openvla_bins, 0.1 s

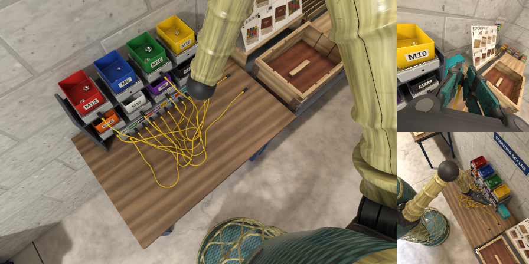R 56 -275 817, 21 -62 75, 97 20 -11, 13. Camera 984, -2 -40 -92

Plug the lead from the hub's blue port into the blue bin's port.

116 138 123 128 122 114 0
